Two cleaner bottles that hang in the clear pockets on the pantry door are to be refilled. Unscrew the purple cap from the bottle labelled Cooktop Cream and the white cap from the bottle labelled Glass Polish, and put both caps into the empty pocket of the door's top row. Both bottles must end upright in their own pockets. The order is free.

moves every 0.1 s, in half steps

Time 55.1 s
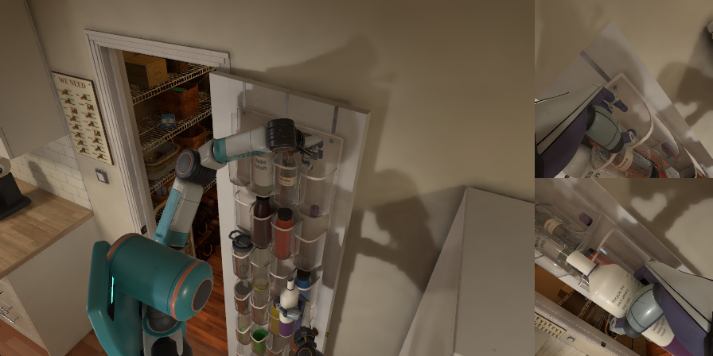C534 R521747442426498567567500574046t515516621i521587623m505566623r487573620l471593603e510776320 L539637479519594527446533423014t516472622i522420623m507467570r493471565l484469556e452643476

hold
hold
hold
hold
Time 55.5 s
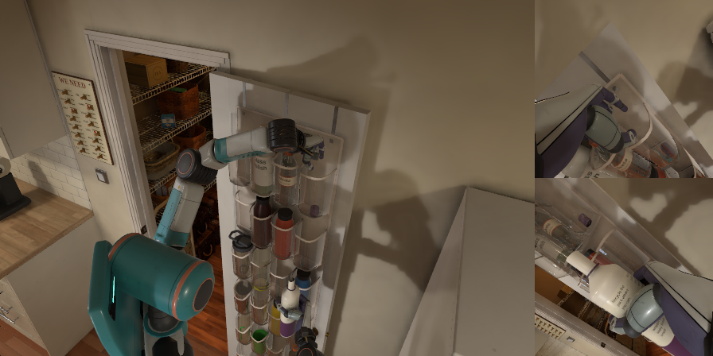C534 R522747441426498567567500574046t515516621i521587623m505566623r487573620l471593603e510776320 L540637478519595526445533423014t516472622i522420623m507467570r493471565l484469556e452643476

R496500502 Li500499500m500500501l500499500
Rr501497499l499501500 Lt500507502i500494500m499498512r499500500
Lt500517502i501486498m498488533r499500503l500500502
Lt500527501i502480497m498451550r499499506l501501505
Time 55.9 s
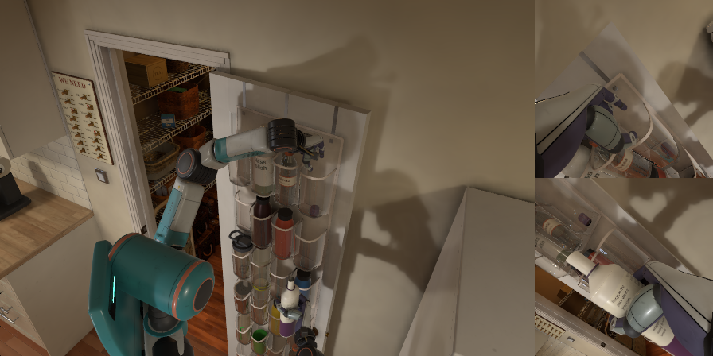C534 R522748442426498567567500574046t515516621i521587623m505566623r488572620l470593603e510776320 L540637478519595527446533423025t516479624i522413623m506465584r492472566l484469556e452643476

Ri499480500m500489496r500496499l502498501 Lt500527499i502483496m500439540l499499508
Lm501449519r500498509l499498513
R500498500i499480500m500488496r500494499l501500500 Lt499512498m501474502r500498507
Lt499507499m501484499l499499507
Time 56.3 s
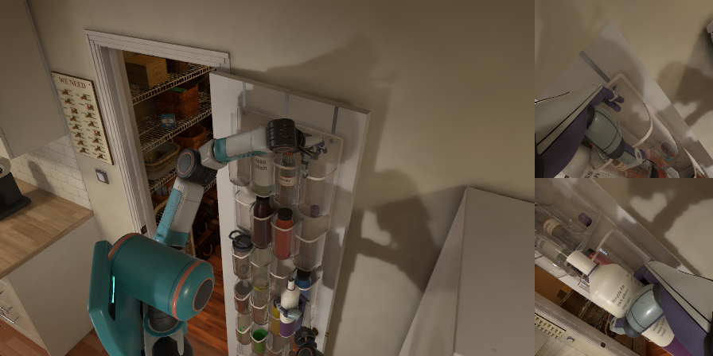C534 R522747442426498567567500574045t515516621i521585623m504566623r488572619l472592603e510776320 L540637478519595526446533423090t515506623i524397619m506405624r492469576l483468568e452643476

Rl499500500 Lr500499501l499500502
R496492502r501496500l499500500 L494496496496502497500t500498500i500503501m500504500l500500501
R491476504500498500500i500482500r500497500l501498501 L485494492484508490500t500493500i500506502m500511500l500500501
R487460509r500498500l501500500 L477492489473512482500t500490500i500509503m500511500
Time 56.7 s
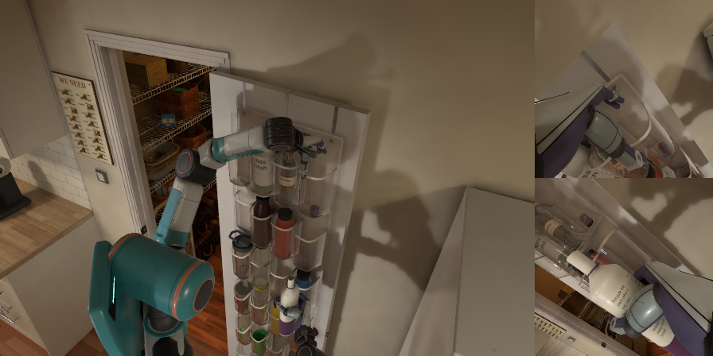C534 R521745442425497567567500575045t515516621i521586623m504566623r488572620l471592603e511775321 L539637477523595521445530423090t515507622i524399620m506403623r492468578l482468570e450643478

R481448516500498500500 L470490488464514478500t500489500i500510503m500509500
R480442519500496500500 L466490486462518477500t500490500i500510502m500509500
R482438518 L468490485461518475500t500489500i500510501m500510500e457532548
R481436516500498500500 L470492484461518475500t500491500i500511501m500505500e459534547
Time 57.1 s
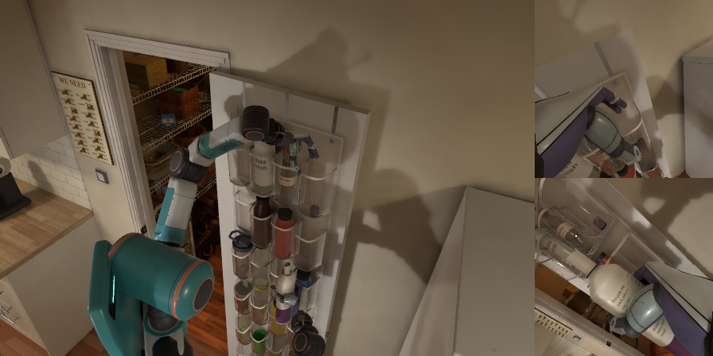C534 R517733446424497565565500576045t515516621i521585623m504566623r487572620l472592603e517770324 L533635473541591491440519423065t515494622i524412623m506415623r492468578l482468570e442649488

R479436515500496500500 L466490481461518475500t500492500i500505500m500505500e463540547
R477436516500496500500 L464490482462518477500t500494500i500504500e465544547
R479436517500496500500i500481500l499500500 L468494485460518478500t500501500e466548544
R483438520500496500500 L473496487459518476500t500500499i500502500
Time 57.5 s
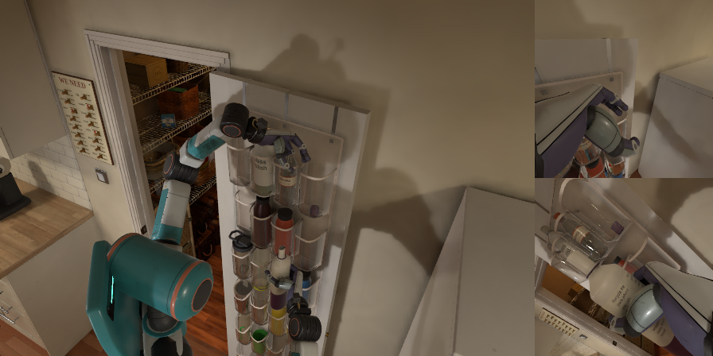C534 R512719449422497563563500578045t515516621i521585623m504566623r487572620l472592603e524763330 L526632468553574459432509428052t515486622i524419623m506419623r492468578l482468570e433659499

R485438519 L473494487461518475500t500501500i500499500
R481436516500498500500 L471494483462518477500t500496499i500502500m500503499r500501499l501500499
R479436515500496500500 L470494479462518477500t500501500i501500500m500500499r499500500l501500500
R479436515500496500500 L465502484461518475500t500499500i500499500m500501500
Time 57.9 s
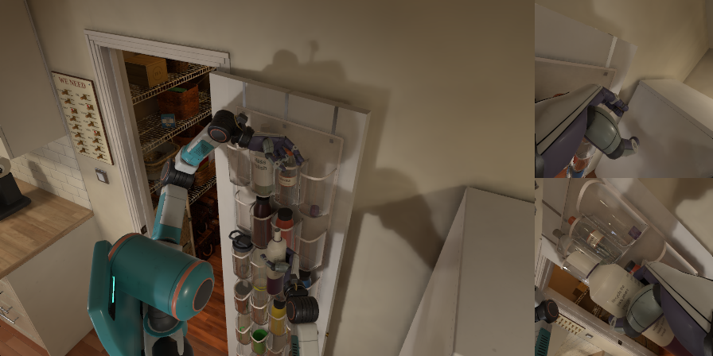C534 R508705453421497561561500580045t515516621i521587623m504566623r487572620l471592603e529756338 L520630463558547433423502436050t515485622i524420623m506421623r492469578l482468570e427672507

R481436516 L457522495461518475500t500493500i500502500m500503500r500500498l500500499
R481438516500498500500 L446542509464516478500t500500501i500499500m500499500r501500500l500500501
R479438517500496500500 L437560522469514482500t500496500i500503500m500501500r500501499l501500500
R479438517502496499500e517454534 L434572529474512484500t500503500i500499500m500498500r500500501l500499501
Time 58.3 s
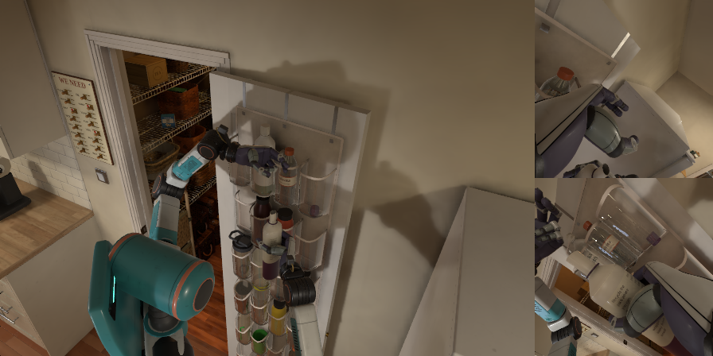C534 R505693457419497559559501581045t515516621i521587623m504566623r487572620l471592603e534747347 L511636463555520419417500444047t515483622i524420623m506421623r492469578l482468570e413693513

R480442514e522440518 L436578530479512486500
R485452510500498500500e521438507 L453572517484510490500i500499500
R490462507500498500500e513456509 L479556490490506494500m500499500
R496474504500498500500 L500536478496502497500
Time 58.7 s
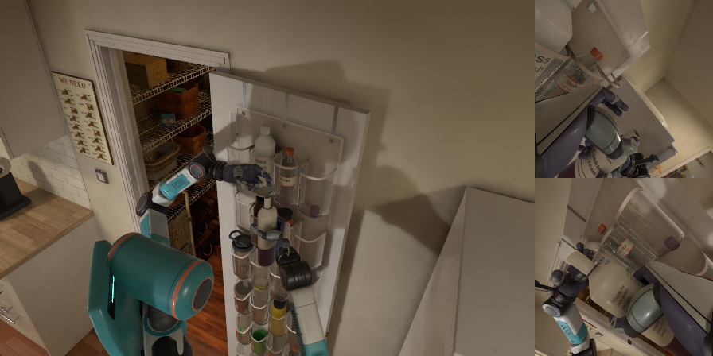C534 R501681460418498557557500582045t515516621i521587623m504566623r487572620l471592603e538735350 L499651468550501413413500450050t515485622i524420623m506420623r492469578l481467570e398712512

R500488500 L506516486
hold
hold
hold
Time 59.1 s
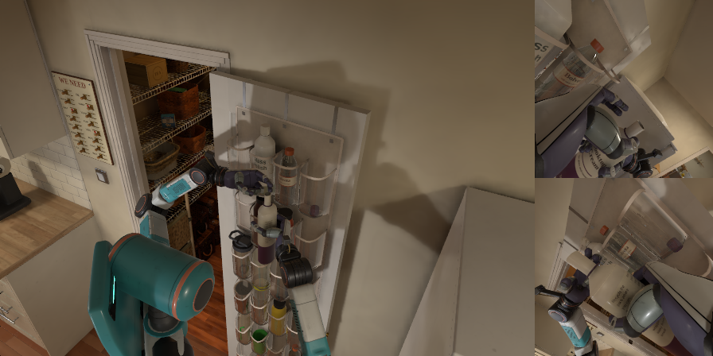C534 R501679460418497557557500582045t515516621i521587623m504566623r487572620l471592603e538734351 L500655465549500413413500451050t515485622i524420623m506420623r492468578l481467570e397713511

hold
hold
L503500501
L504500503
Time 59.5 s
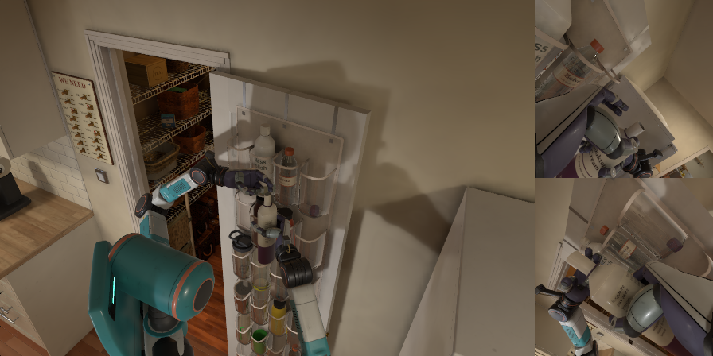C534 R501679460418497557557500582045t515516621i521587623m504566623r487572620l471592603e538734351 L500655466549501413413500451050t515485622i524420623m506420623r492468578l481467570e397713511

L503500501
hold
L499500498
hold
Ri498480500l501499500 L503500492t500497500i500501500m500502500
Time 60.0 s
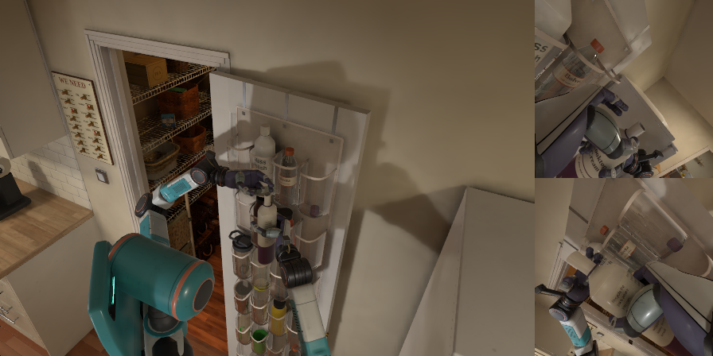C534 R501679460418497557557500582045t515516621i521587623m504566623r487572620l471592603e538734351 L500655465549500413413500451050t515485622i524420623m506420623r492468578l481467570e397712511

L512500474t500495500i500504500m500505500
L518502460
Rt501528495i500481500l500502499 L519502457i500504500m500505500
L514500466i500506500m500505500
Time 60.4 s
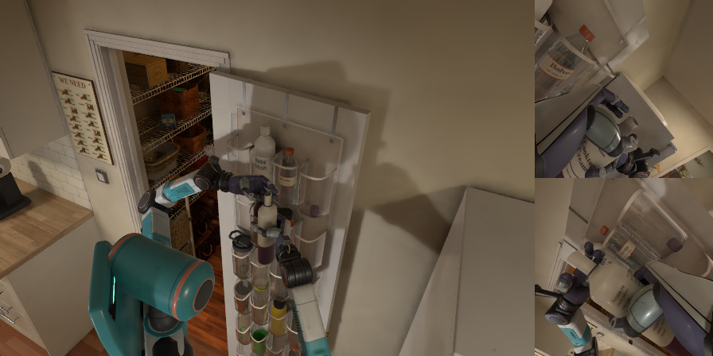C534 R501679460418497557557500582045t515516621i520586623m504566623r487572620l472592603e538734351 L504656458549501413413500451040t515480622i524424623m506426623r492468578l481467570e400709512

Ri500481500l500504499 L504500482i500506500m500505500
L498498496t500497500i500507500m500505500
Lt500496500i500507500m500505500
R497498499 L497498499t500495500i500507500m500505500
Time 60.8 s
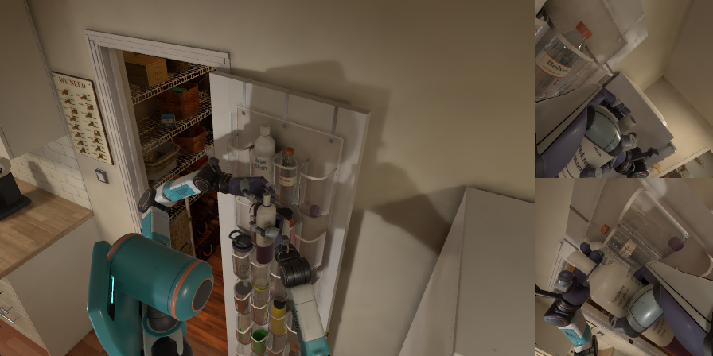C534 R500679460418497556557500583045t515516621i521585623m504566623r487572620l472596602e538734351 L504655457550500413413500450030t515477622i524433623m506432623r492468578l481467570e401708513

Rm501488495l500498501 L504500498t500495500i500507499m500505500
Lt500495500i500507499m500505500
Lt500495500i500501500m500505500
Rr501496499l500498501 Lt500495500m500505500
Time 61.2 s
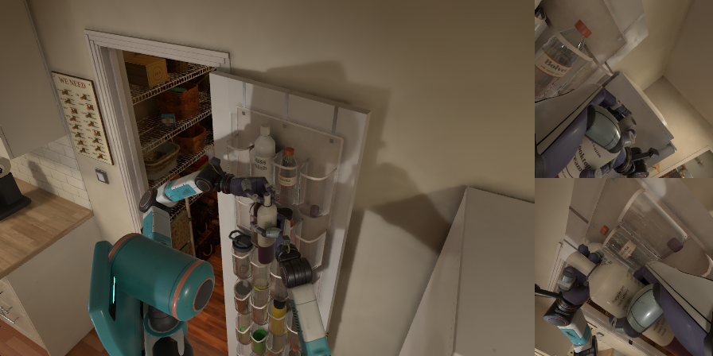C534 R500679460418497557557500582045t515516621i521585623m504566623r488573620l472594602e538734351 L505656457549500413413500451019t515472622i524437623m506438623r492468578l481467570e402708513

Ri499482500r501495499l499500500 Lt500494500m501500500
Lt500497499i499503499m500502499
Rr500494499 Lt501490496i499507498m500506497r500501497l501501499
Rt502529494m500489496r500496499l501498501 Lt501483493i498511497m499511495r500501496l501501496
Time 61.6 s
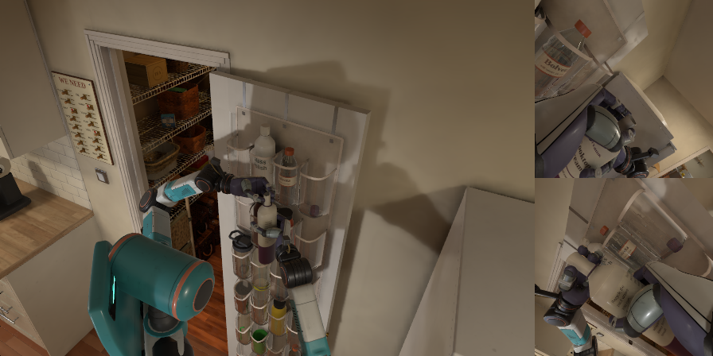C534 R501679460418497557557500582046t515516621i521587623m504566622r488572620l471594602e538734351 L505656456549501413413500451017t515470622i524438623m507438623r492469578l482467570e402708513

Lt502479492i498511498m499512495r500501496l502501496
R497498499t503529494l500499500 Lr500501496l502500496
Rt502517498i499488501m501493498r500498500 Lr500501496l502500496
Rt500503500i500498500m500499500r500499500 Lr500501496l501501496
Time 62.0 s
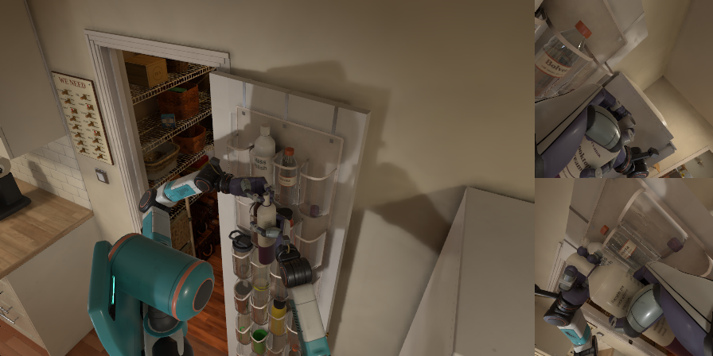C534 R500679460418498557557500582047t515515621i521587623m504567623r488572619l472593603e538734351 L505656457549500413413500451015t515469622i523439622m506440622r492470573l483468564e402708513

Rt500499500i500501500m500501500r500501500l500501500 Lm499510496r500501496l501501496
Lr500501496l500501496
Rt500500499i500499500m500500499r500501500l500501499 Lr500501496l500500497
Ri500499500l500502499 Lr500501496l500500497
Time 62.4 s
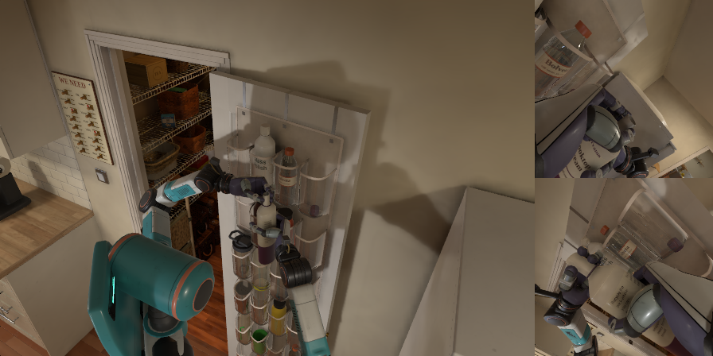C534 R500679460418497557557500582053t515513621i521591622m504570623r488575620l472594602e538734351 L505655456549500413413500451015t515469622i523439622m505440623r492471568l483469559e401708513

Rt500497500i500501500m500502499r500503500l500504498 Lr500500496
Rt500492501i500506499m501510500r500509500l500505498
Rt500487500i500510497m501519499r501514500l501506497 Lr500500497
Rt501484499i500513496m501525499r500520499l500505497
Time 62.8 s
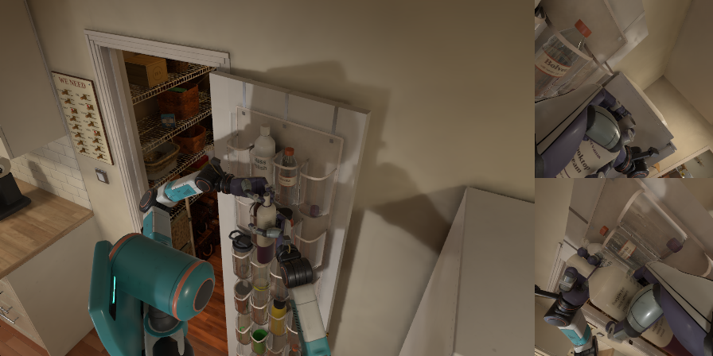C534 R501679460418497557557500582075t515502622i521599620m504584623r488586620l472600599e538734351 L505656456549501413413500451015t515470622i523440622m505440622r492472565l483469557e402708513

Rt501488500i500507498m500521500r500517500l500503499
Rt500491500m500515500
Rm500509501r500509500
Rt500497500i500499500
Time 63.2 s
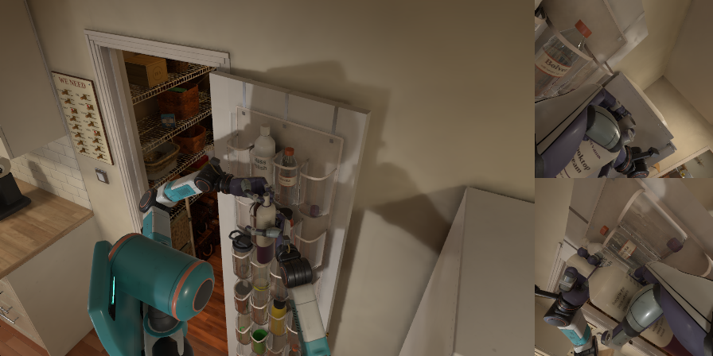C534 R501679460418497557557500582093t515491622i521604619m504604623r488603620l472602598e538734351 L505656456549501413413500451015t515470622i523440622m505440622r492472565l483469557e402708513

hold
hold
Rr500501500
R500500500
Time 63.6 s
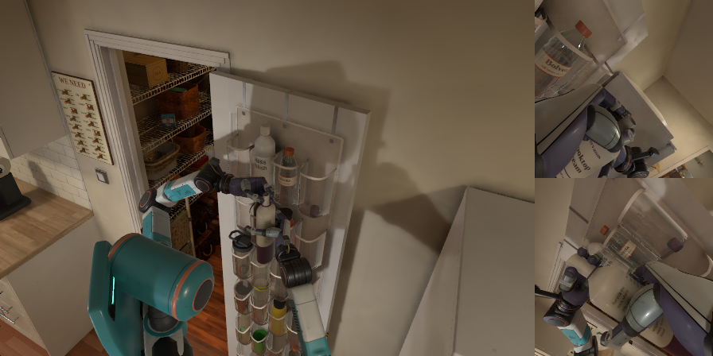C534 R500679460418497557557500582093t515490622i521603619m504605623r488606619l472602598e538734351 L505656456549500413413500451015t515470622i523440622m505440622r492472565l483469557e402708513

hold
hold
L499498498
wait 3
R506500495
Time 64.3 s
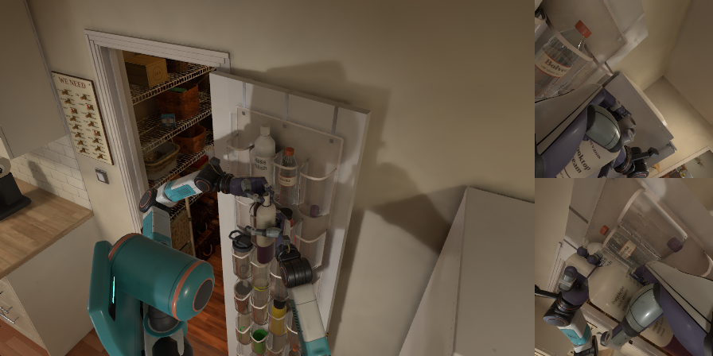C534 R501679460418497557557500582093t515490622i521603619m504605623r488606619l472602598e538734351 L505655456549500413413500451015t515470622i523440622m505440622r492472565l483469557e402708513

R522498482
R543498470499500498500 L498496501
R558498460 L493486504500496500500
R566498453499500498500 L487474509500490500500
